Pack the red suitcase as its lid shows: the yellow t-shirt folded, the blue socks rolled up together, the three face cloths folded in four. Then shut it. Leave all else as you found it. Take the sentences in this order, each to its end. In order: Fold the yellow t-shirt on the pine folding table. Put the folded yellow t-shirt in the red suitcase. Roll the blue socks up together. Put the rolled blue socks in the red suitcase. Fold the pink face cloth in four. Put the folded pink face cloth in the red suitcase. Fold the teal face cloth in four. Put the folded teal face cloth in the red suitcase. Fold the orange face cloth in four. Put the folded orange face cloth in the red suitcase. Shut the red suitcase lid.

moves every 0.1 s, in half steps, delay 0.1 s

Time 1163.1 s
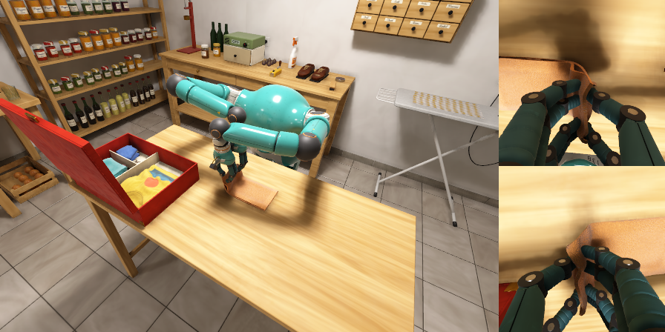C538 R495660447500600491588495452000t500489645i512506646m488506647e432590490 L486658431509600505413505549002t500511646i512491647m488493647e555606414

R526482486504502511500 L525484485506498511500
R526486486507502510500 L527486484507498510500
R527488484507502510500 L529488485507498510500
R530492483504500511500 L530492483507498510500
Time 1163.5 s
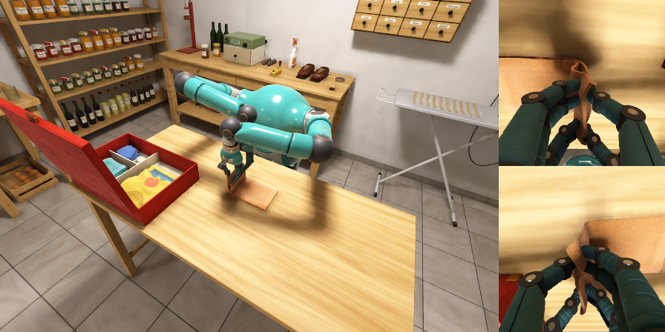C538 R500656444492600494587504451000t500489645i512506646m488506647e441586485 L492654427501600509412496548002t500511646i512491647m488493647e565606411

R532492484504500511500 L530492483505498509500
R532494484507502510500 L530494483505500509500
R530496483507502510500 L530494483507500510500
R530498483505500509500e555496481 L530498483507498510500
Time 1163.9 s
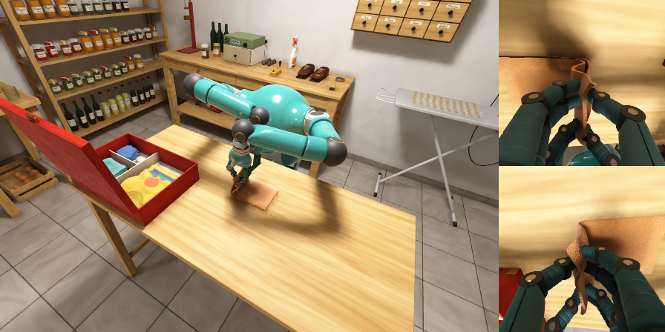C538 R507654440484599499586513450000t500489645i512506646m488506647e455585478 L499652424493599513413487547002t500511646i512491647m488494647e578607409

R529500485504500511500 L530500483506498511500
R529506485506500511500 L527504484506498511500
R526512486506502511500 L527510484507500510500
R526514486507502510500 L526514486507500510500
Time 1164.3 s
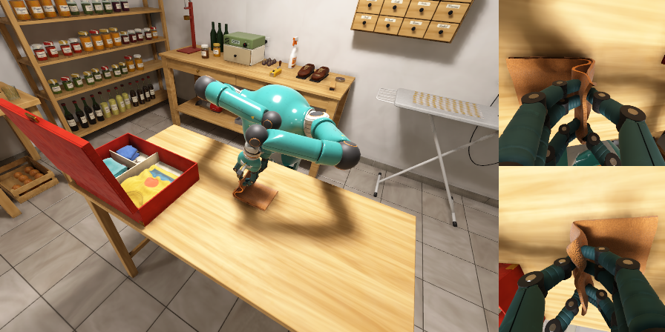C538 R513654436476597503584522451000t500489645i512506646m488506647e467586474 L505653420485597518414478545002t500511646i512492647m488494646e589610409

R526516486507500510500 L526516486506498511500
R526518486506500511500 L526518486506498511500
R526518486504502511500 L525518485506498511500
R525520485505502509500 L525520485505500509500e540508508
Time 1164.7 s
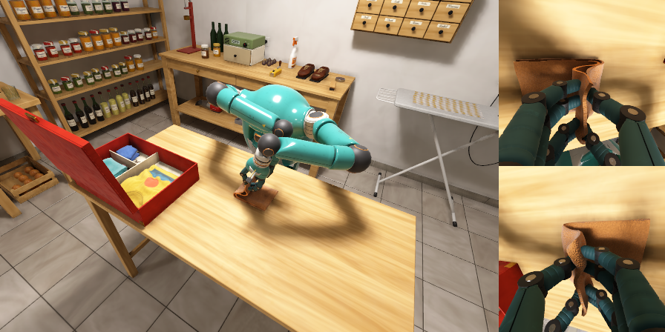C538 R518657434470595508582530451000t500489645i512506646m488506647e476590472 L510656418478595521415470544002t500511646i512492647m488494646e597613409

R524522487505500509500 L525520485505500509500e538506509
R526520488505500509500 L525520485505498509500e541506510
R526518486505500509500 L526518486505498509500m500521489
R526518486503500508500 L526518486505500509500
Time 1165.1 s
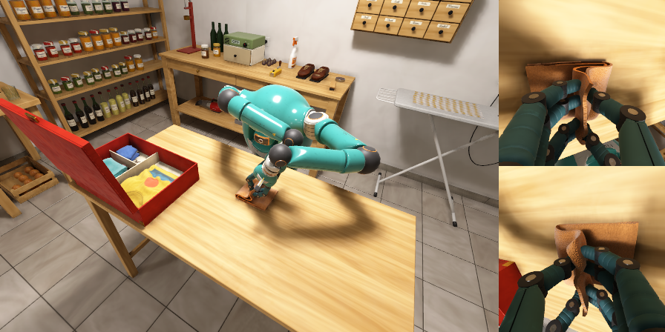C538 R523662431463592511579537452000t500489645i512505646m488506647e487595470 L515660415471593525417463542002t500511646i512492647m488494646e605614411

R526518486504500506500 L526516486506500507500
R521512488502500505500 L521512488504498506500
R515508492502500505500 L516508490
R509504495
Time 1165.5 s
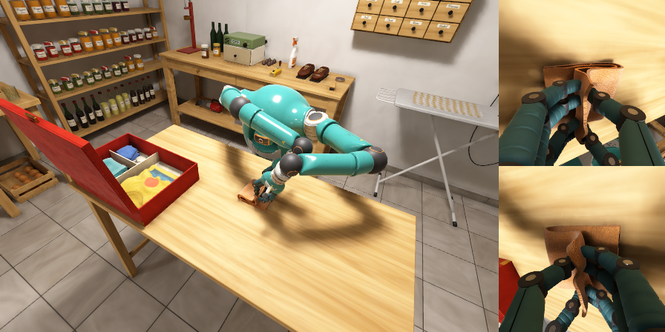C538 R528665428459590514577543453000t500489645i512505646m488505647e498602469 L520663412466590528419457540002t500511646i512492646m488494646e613616414

L501502498
hold
L500500500
hold
hold
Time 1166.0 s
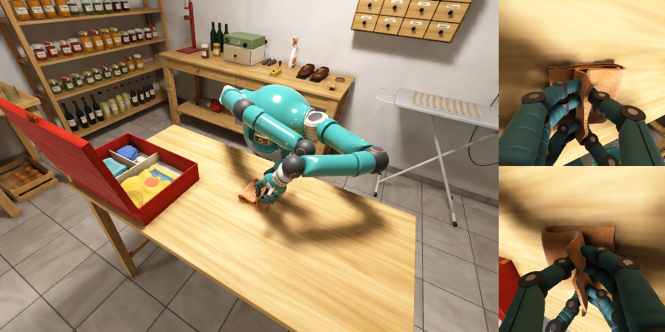C538 R529665427457589515576544453000t500489645i512505646m488505647e500603469 L521664411466590527419457540002t500511646i512492646m488494646e614616414

R496502503 L497500501
R496502505 L495502502
R496502505 L495502502
R496502503 L495502502
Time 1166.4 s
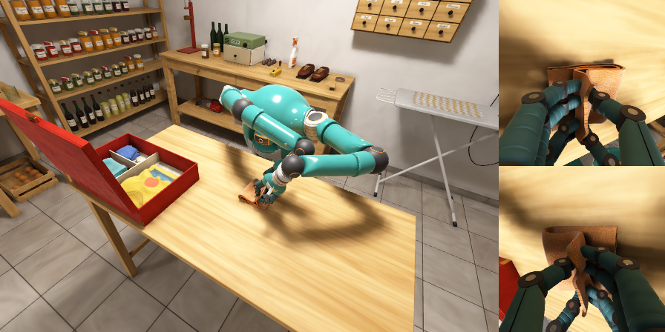C538 R529666428458589514576544453000t500489645i512505646m488505647e499603469 L521664412466590527419457540002t500511646i512492646m488494646e613616414

R498502504
hold
hold
R500500500
R500500500501500498500m500479489
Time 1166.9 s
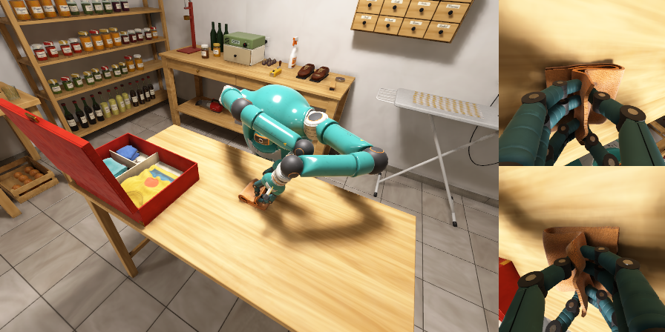C538 R528666428458589514576544453000t500489646i512505646m488505647e498602469 L520665412466590527419457540002t500511646i512492646m488494646e613616413

R502502501t500518490i500488494m500487493 L501502498t500480489i500513493m500513493
R504502500t500502497i500504499m500504498 L502502496t500498496i500498498m500497498
R506502501t500490500i500515501m500515500 L504502495t500510499i500487500m500486500
R504500500t500488500i500517501m500516500 L504500495t500512500i500486501m500485501
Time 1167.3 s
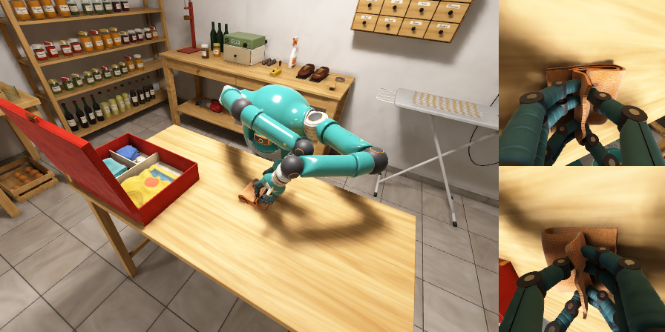C538 R529666428458590515577543453003t500488645i512508646m488508646e498603469 L520665412466590527419457540005t500513645i512490645m488491646e613616414

R504500497498500499500t500487501i500515501m500514501 L504500497t500512501i500487501m500486501
R504500497t500495500i500506500m500506500 L503502499t500505501i500495501m500494501
R504500497i500501500m500501500 L503502499499502497500t500501500i500499500m500499500
R504500497499500497500t500501500 L504502500
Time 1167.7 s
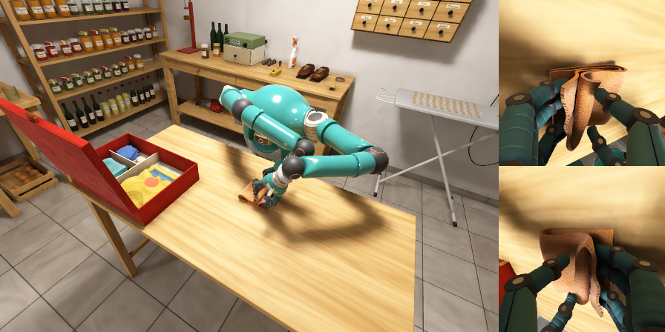C538 R530666428459590514577543453030t500476645i512523647m488523646e499603469 L521665411466590527419457540030t500524646i512477647m488477647e614616414

R504500497 L503500499t500495499i500503499m500504499
R503500499 L504500497t500494499i500505499m500505499
R505500498e506498505 L505500498498500499500t500495499
R505500498498500499500e505496503 L505500498
